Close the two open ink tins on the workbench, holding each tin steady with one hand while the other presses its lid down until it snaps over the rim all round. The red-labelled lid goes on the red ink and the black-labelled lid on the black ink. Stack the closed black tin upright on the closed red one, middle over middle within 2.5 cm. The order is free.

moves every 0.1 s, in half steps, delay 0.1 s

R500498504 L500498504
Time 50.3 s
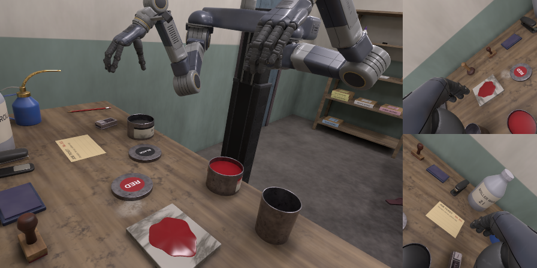C524 R445542461500600501431500428096t515488623i521606624m504606625r487607622l472604602e494557495 L538517388500600500569500572096t515512623i521394624m504394625r487393622l472396602e614516422

Lt500501499i500498499
Lt500508497i500491496m500495498r500498499
R500500502 Lt499515492i500484491m500490494r500492495l499495497
Lt501520487i500479485m500482487r500485490l499489492
Lt501517487i500484488m500482486r500483488l498483485
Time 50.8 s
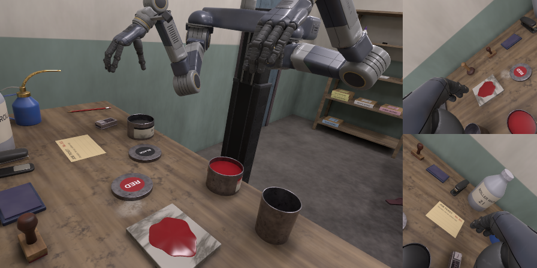C524 R445542461500600501431501428096t515488623i521606624m504606625r487607622l472604602e494557495 L538517388500600500569500572096t515520620i521388622m504389623r487390620l472395602e614516422

Lt500510491i500490490
Li500495494m500493494r500492494
Lt499501498m500497498r500494495l500496495
Lt500500499l499496495
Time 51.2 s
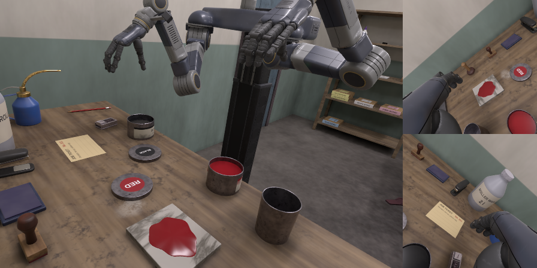C524 R445542461500600501431501428096t515488623i521606624m504606625r487607622l472604602e494557495 L538517388500600500569500572096t515536607i521371608m504371609r487373608l470379588e614516422

Rt500499499i500502499
Rt500492497i500509496m500505498r500503499
Rt498485492i500517490m500513492r500510495l499505497
Rt499480487i500521485m500518487r500513492l499511492
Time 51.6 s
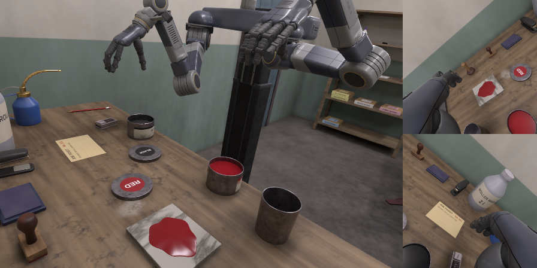C524 R445542461500600501431501428096t515484621i521609623m504609624r487608621l472605602e494557495 L538517388500600500569500572096t515536606i521370607m504370608r487369604l470376585e614516422

Rt499484487i500514488m500518486r500519485l498517485
Ri500510490
Rt501496495m500506495r500510492
Rr500504497l500504495
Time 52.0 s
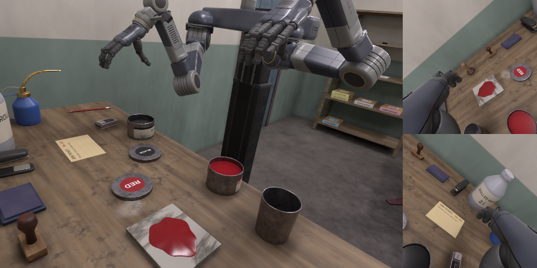C524 R445542461500600501431501428096t514465608i521626610m504628610r487627608l470620590e494557495 L538517388500600500569500572096t515536606i521370607m504370608r487369604l470376585e614516422

Rt501501501i500499501m500499501r500500501l500502498 Lt500499501i500501501m500501501r500501501l500500501
R502500502498500498500t501508507i500489509m500490508r500490508l502491509 L496502502t500493507i500509508m500509508r500509508l502509509
R506504500496500498500t500512510i500486511m500488510r500487510l501488511e514498499 L490508502500504500500t500488510i500512510m500512510r500512510l502511511
R516510493492498492500t500511508i500485510m500488509r500487509l501490509e536496496 L472524501500510500500t500489508i500511509m500513509r500513510
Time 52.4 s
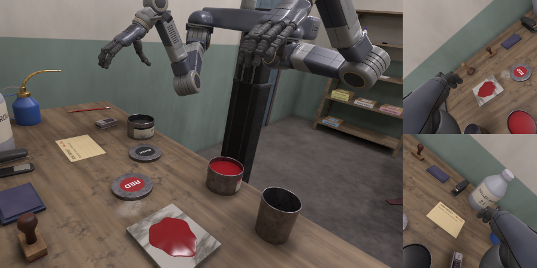C524 R445543461501600500431501428096t515468611i521624613m504624613r487625610l471617593e494557495 L538518388500600500570500572096t515532610i521375611m504374613r487374609l471381591e614516422

R529520481487494485500t500508505i500492505m500493505r500495504e556494494 L450546498500516502500t500491505i500505504m500506504r500506504l501503503
R537526474481494481500t500505503i500495503m500495504r500495503e558500501 L434562493498522502500t500495503i500505503m500505503r500505503l500503502
R543530470479494479500t500504502m500496503r500496502e550510508 L426570491498524502500t500496502i500504503m500503502r500503502
R543532470479494477500t500504502 L420572492500524502500t500499501i500503501m500501500
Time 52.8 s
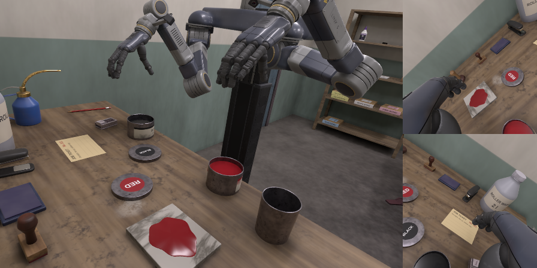C524 R452547455513599489434500425096t515479618i521612621m504615621r487615617l472610598e504557494 L526529386499600500579500562096t515521618i521385618m504385620r487384616l472388597e609522419

R543534470477492477500t500501500i500496501m500496501 L420574494500526502500t500492503i500510504m500506502
R545532470477492477500t500510503i500491503m500494501 L420574492498526504500t500503499i500501501m500501501
R545532470477494477500t500499500i500501500m500501500 L422574493498526504500t500496501i500502501m500501500e452538492
R545532470477494477500t500505501i500499500m500499500 L422572493498524502500t500483504i500508502m500504501e450534494
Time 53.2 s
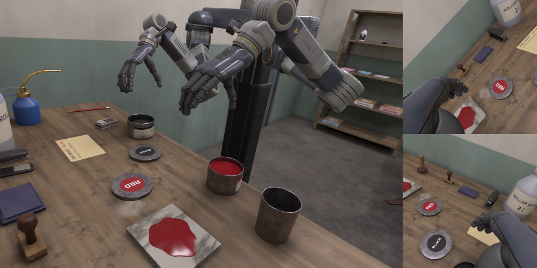C524 R463554447530592475438499422096t515486621i521606623m504609623r487613618l472610598e513561498 L509545384498600501589502545096t515518619i521390621m504388622r487386618l471389597e599532416

R545534470477494477500t500496499i500505498m500503499 L422572491498524502500t500501500i500498499m500499500e444530494
R545534470479494477500 L422574491500526504500
R545534468479494477500e522530535 L422574493500526504500
R545534468477492477500e520530537 L422572493498524504500
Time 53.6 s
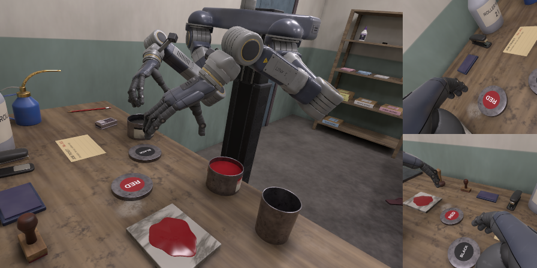C524 R473561439547580462441496419096t515483620i521611621m504612622r487613618l472610598e520566504 L492562381496600501596503527096t515517620i521388621m504387622r487386618l471389597e587538415

R545534468477492477500e524524535 L422572493498524502500t500501499
R541532472479494479500e523518529 L424570493500524502500
R535528476481496481500 L430564491500524504500
R525520483487496487500 L448548494498518504500
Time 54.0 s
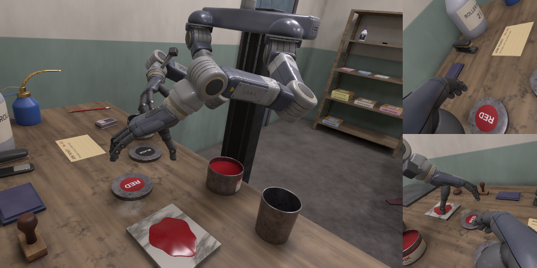C524 R483568432561564453444493417096t515482620i521611621m504612622r487613618l472610598e525572512 L475578379496600502600504509096t515519619i521387620m504387621r487386618l471389597e571543415

R514508493494498494500 L470526499498510502500
R506500500498500498500 L488508501
hold
hold
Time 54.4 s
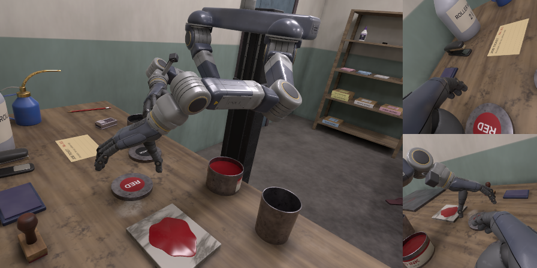C524 R486570430565559451445491417096t515482620i521611621m504612622r487613618l472610598e527574515 L469584378495600502600505502096t515519619i521387620m504387621r487386618l471389597e561544417

L500498502
R500500502
L500498504
hold
R500496504
R496490502498502500500
R492482500496502502500e490500496
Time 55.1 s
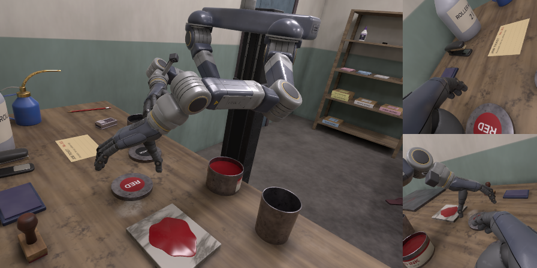C524 R486570430565559451445492417096t515482620i521611621m504612622r487613618l472610598e527574515 L469584378494600502600506502096t515519619i521387620m504387621r487386618l471389597e561544417

R488474497496504502500e484502493
R486468497496504502500e480502493
R484460495494506504500e478502491
R482454495492506504500e474504491
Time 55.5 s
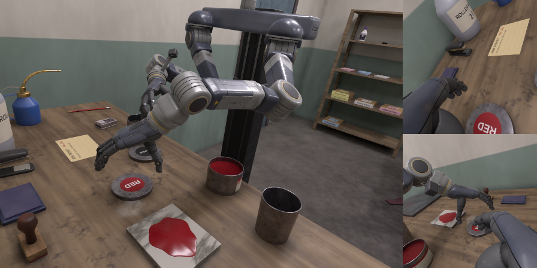C524 R484565428563558448443489418096t515482620i521611621m504612622r487613618l472610598e524574514 L469584378494600502600505502096t515519619i521387620m504387621r487386618l471389597e561544417

R480448495490506504500e470504491
R480442495490508504500e466502491
R482438497490508504500e464504490
R484434499488508503500e460504492
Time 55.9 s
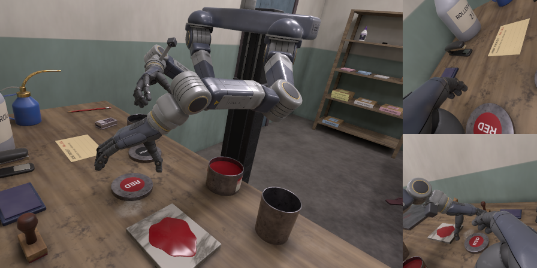C524 R479554426558557442440482422096t515482620i521611621m504612622r487613618l472610598e518575512 L469583378494600502600506502096t515519619i521387620m504387621r487386618l471389597e561544417

R488432499488508505500e456504494
R492432502488508505500e452504496
R496434504488506505500e450506496
R502436504488504505500e448504498
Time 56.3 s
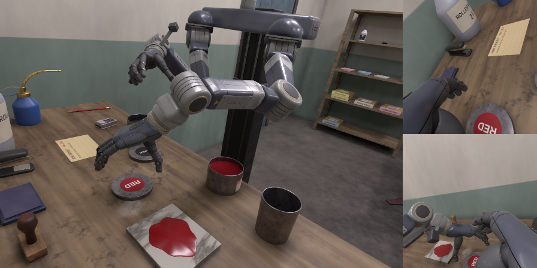C524 R476540425552554434436473428096t515482620i521611621m504612622r487613618l472610598e509576511 L469584378494600502600506502096t515519619i521387620m504387621r487386618l471389597e561544417

R508440504490504504500e446504502
R512446507490504504500e444504506
R518456509492502504500e444506510
R524464509492500504500e441504513
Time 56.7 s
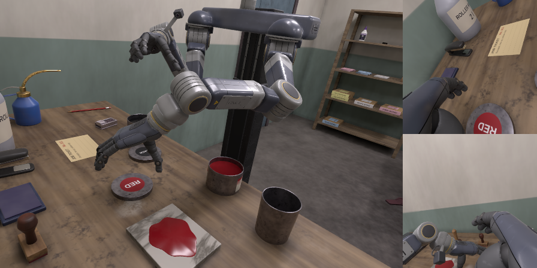C524 R478527425548550428435466432096t515482620i521611621m504612622r487613618l472610598e498577511 L469584378494600502600506502096t515519619i521387620m504387621r487386618l471389597e561544417

R528472507494498504500e441504515
R530482503496496504500e441502517
R530490499496492506500e439498519
R528500493496490506500e437496523
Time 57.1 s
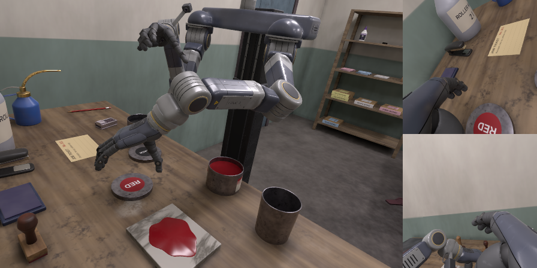C524 R483521426547549427436461433096t515482620i521611621m504612622r487613618l472610598e485577514 L469584378494600502600506502096t515519619i521387620m504387621r487386618l471389597e561544417

R527512489498488504500e437496527
R522524491502488504500e439494529
R518536493504488502500e440492533
R514546495506490500500e442492535
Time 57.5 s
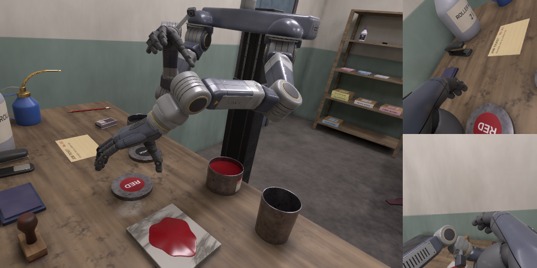C524 R489523424551550430443458429096t515482620i521611621m504612622r487613618l472610598e472576519 L469584378494600502600506502096t515519619i521387620m504387621r487386618l471389597e561544417

R508554496510492498500e448492538
R504560500512492499500e452490538
R502564504512494497500e456490540
R498568506512496495500e460492542
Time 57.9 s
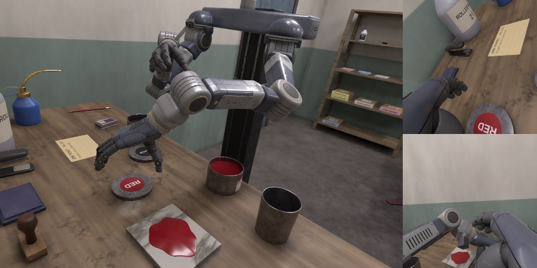C524 R491537423556555438449465422096t515482620i521611621m504612622r487613618l472610598e458574530 L469584378494600502600506502096t515519619i521387620m504387621r487386618l471389597e561544417

R494568508514496493500e464490540
R491568512514498493500e468490539
R489564514514500493500e472492537
R489560516512500493500e477492533
